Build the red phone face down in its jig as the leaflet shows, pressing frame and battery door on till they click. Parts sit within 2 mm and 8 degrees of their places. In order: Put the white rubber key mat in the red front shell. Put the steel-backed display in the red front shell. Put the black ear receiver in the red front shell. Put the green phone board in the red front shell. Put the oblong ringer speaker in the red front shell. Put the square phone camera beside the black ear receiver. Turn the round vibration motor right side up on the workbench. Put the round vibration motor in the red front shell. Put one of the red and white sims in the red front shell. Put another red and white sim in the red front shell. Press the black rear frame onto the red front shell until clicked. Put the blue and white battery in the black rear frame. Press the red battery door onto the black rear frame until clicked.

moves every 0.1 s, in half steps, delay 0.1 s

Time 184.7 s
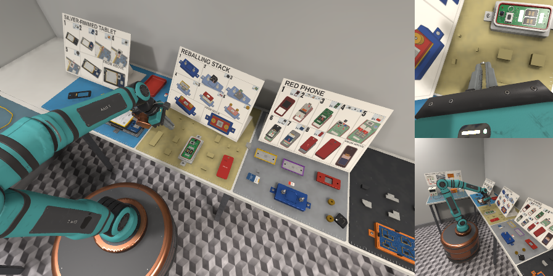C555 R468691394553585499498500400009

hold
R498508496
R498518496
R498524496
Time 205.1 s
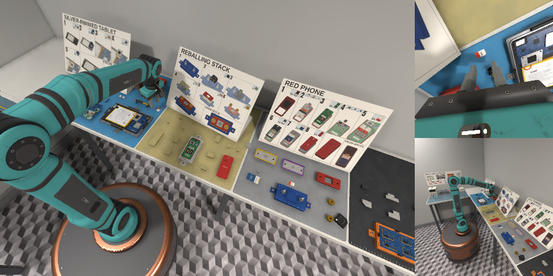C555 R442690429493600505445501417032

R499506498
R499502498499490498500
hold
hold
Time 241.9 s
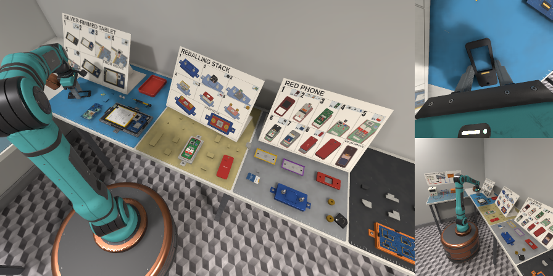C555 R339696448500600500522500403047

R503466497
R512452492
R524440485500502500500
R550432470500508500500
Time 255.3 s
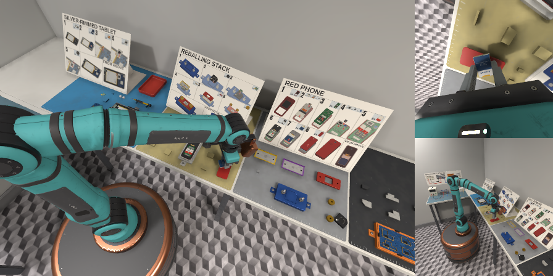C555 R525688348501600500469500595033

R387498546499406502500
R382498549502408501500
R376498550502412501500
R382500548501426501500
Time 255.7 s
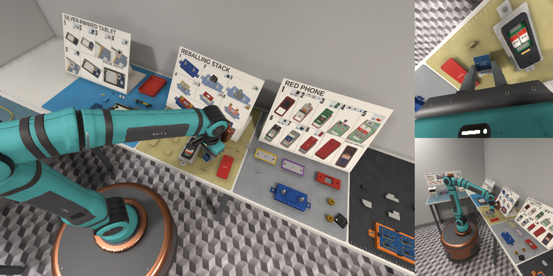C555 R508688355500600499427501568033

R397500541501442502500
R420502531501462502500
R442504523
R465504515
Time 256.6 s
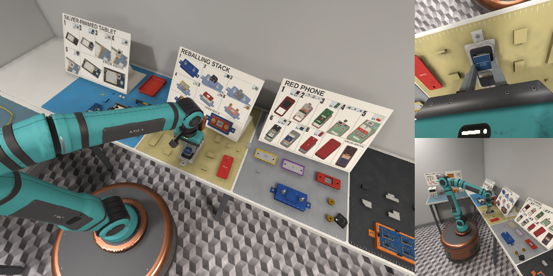C555 R489689363500600500409500541033

R499510498
R500514500
R498512501
R498508501
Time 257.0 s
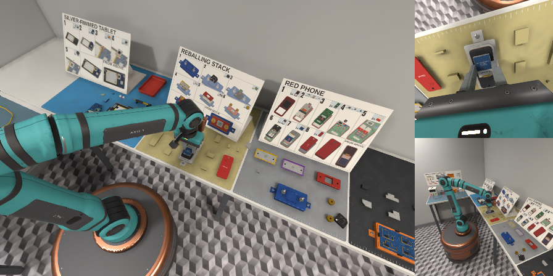C555 R489691363500600500409500541033

R497504499
R499502498
hold
hold
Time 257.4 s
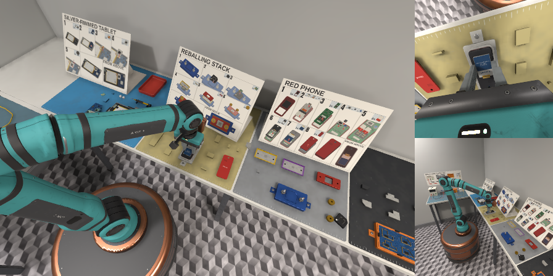C555 R489692363500600500409500541033

hold
R499498498500498500510
R499498498500498500505
hold
hold
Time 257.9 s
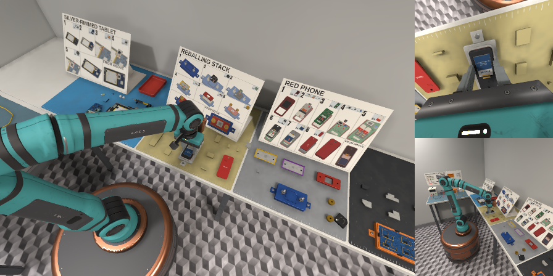C555 R489692363500600500408500540038

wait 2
R498486501
R502474499
R519472489
R545478478500500500519
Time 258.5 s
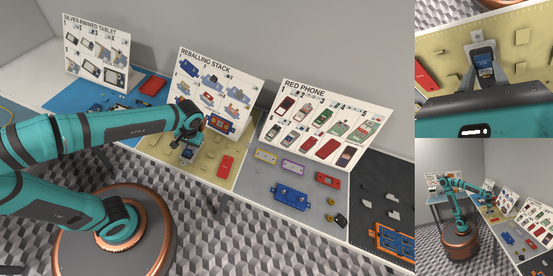C555 R489690363500600500408500540038

R579488466500498500500
R606494454500496500500
R629496444500494500500
R641498438499494498500
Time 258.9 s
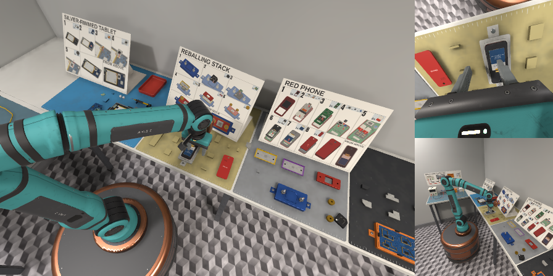C555 R499688359500600500408500539057

R635500440499494498500
R618502446
R589504458499496498500
R564506471
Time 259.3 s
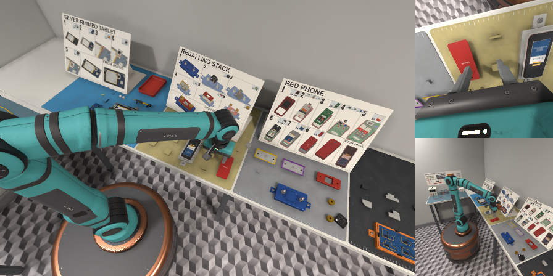C555 R521688350499600501407499536057

R536504482
hold
hold
hold
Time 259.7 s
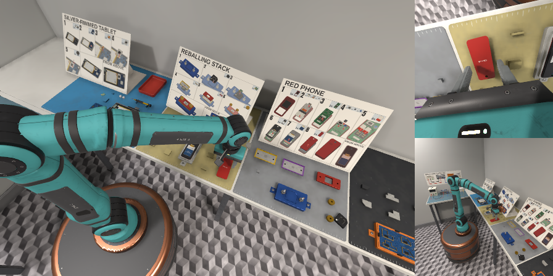C555 R529689346500600500406500535057

hold
R497512499
R497522499
R497528499
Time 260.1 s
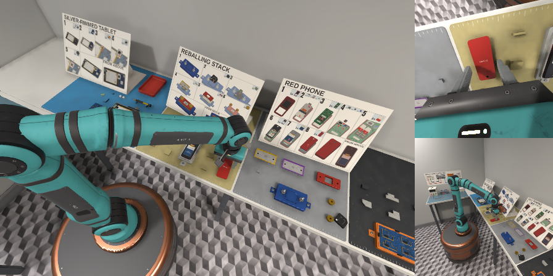C555 R529690346500600500406500535057

R499526498
R497520497
R497514497
hold
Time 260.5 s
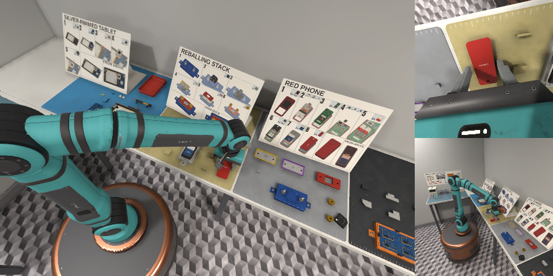C555 R529694346500600500406500535057

hold
R498500501
R498498501500502500482
hold
hold
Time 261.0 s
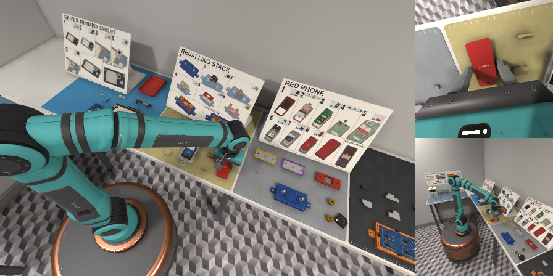C555 R529695346500600500407500535057

hold
hold
R497498499500500500491
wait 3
R498492501
R498486501
R498476501
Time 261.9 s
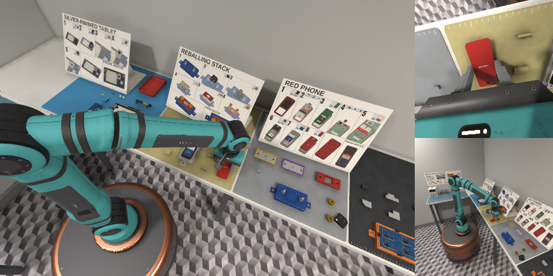C555 R529695346500600500407500536047

R494468500
R478464509
R455466522
R425474540500502500500
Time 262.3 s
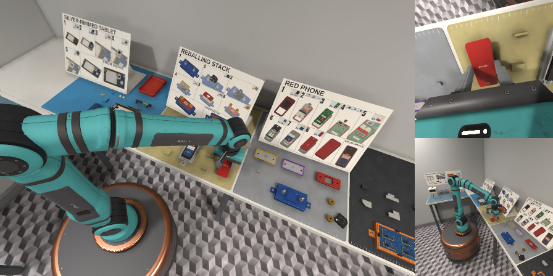C555 R528691346500600500407500536047

R398482557500504500500
R374488568500506500500
R362494574502506499500
R367498571502506499500
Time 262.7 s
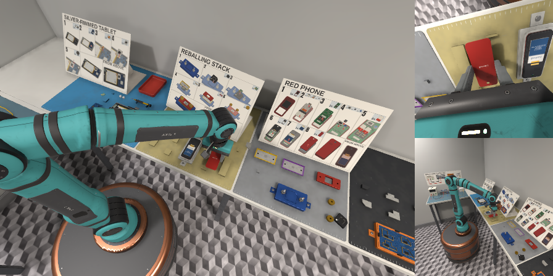C555 R515688354500600499407500538047

R383500562
R410500549501504502500
R434502535
R460500519
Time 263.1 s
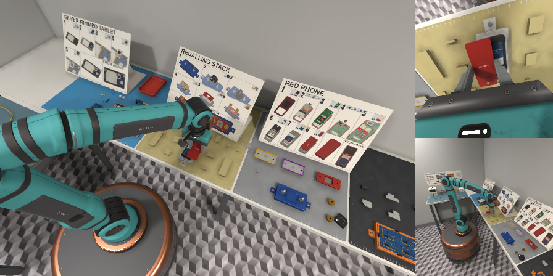C555 R496688364501600500408501540047

hold
hold
R496500502
hold
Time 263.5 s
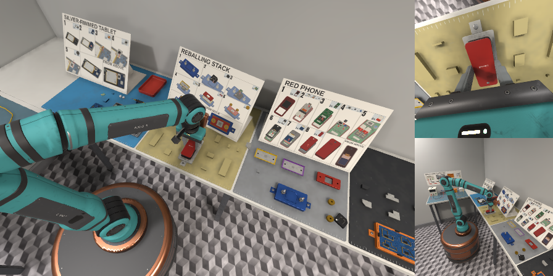C555 R491688367500600500409500541047

hold
R499504498
R499510498
R499514498
R500512500
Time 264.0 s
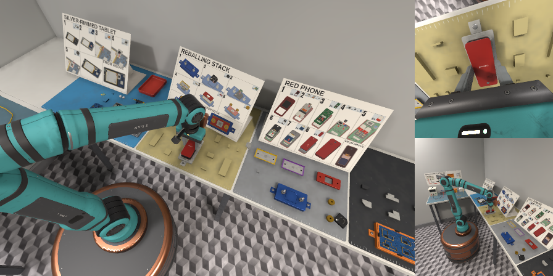C555 R491689367500600500409500541047

R498508501
R498506501
R497502499
hold
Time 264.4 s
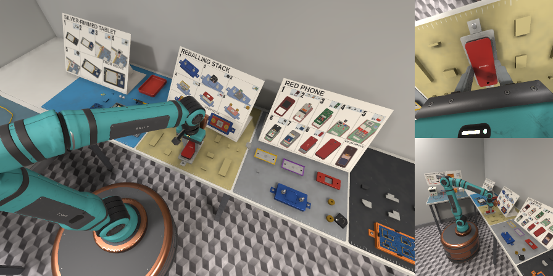C555 R491691367500600500409500541047

R499498498
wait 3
R499500498
R499502498
R499504498
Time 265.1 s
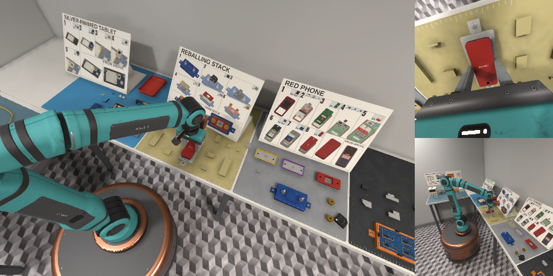C555 R491692367500600500409500541047

R499508498
R497510499
R497512499
R497516499
hold
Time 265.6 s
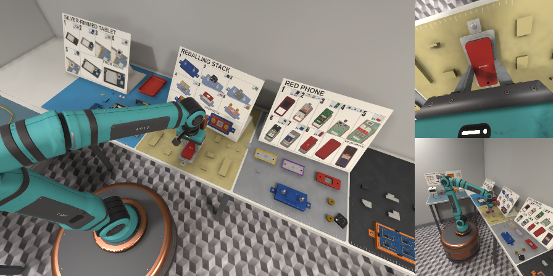C555 R491692367500600500409500541047

hold
R499514498
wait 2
R499506498
R499498498
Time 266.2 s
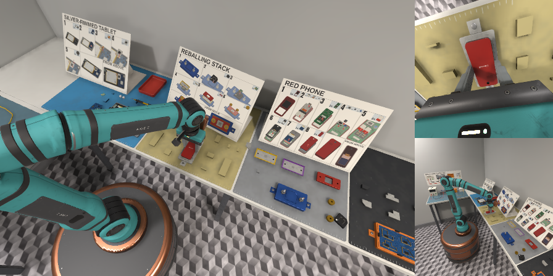C555 R491692367500600500409500541047

R499496498
R499494498500500500510
R497492499500500500505
hold
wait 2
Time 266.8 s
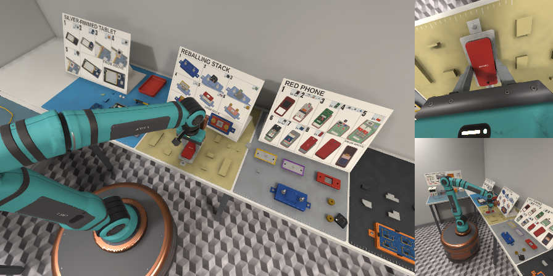C555 R491692367500600500409500541052

hold
R499486498
R499472498
R497456493
R494442487500500500518
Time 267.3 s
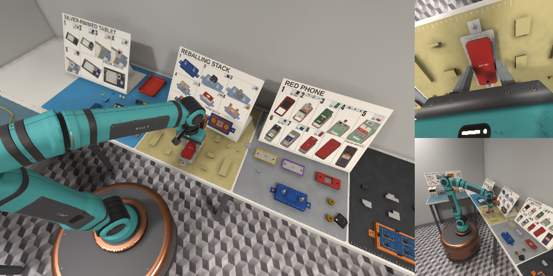C555 R491690367500600500409500541052

R488422479
R486406473
R485400472
R485406472
